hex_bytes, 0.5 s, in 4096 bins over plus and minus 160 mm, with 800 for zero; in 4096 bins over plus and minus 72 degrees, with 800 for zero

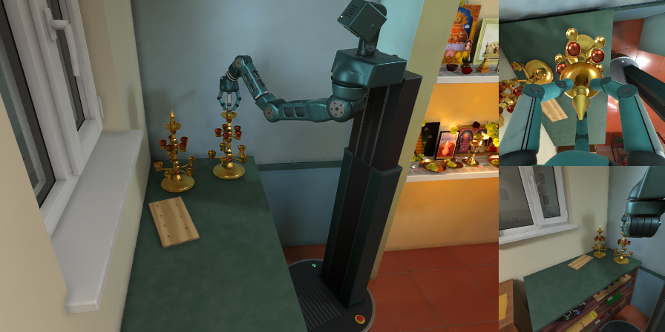R -76 655 1626, 0 100 0, 88 0 -47, 32, tips 0 -25 153, 21 12 153, -21 12 152. Base. Camera 1019, 2 51 86, 100 -3 0

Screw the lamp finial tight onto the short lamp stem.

7FC7F97FB7FC8083ABC52800800800800800800800800800800800800
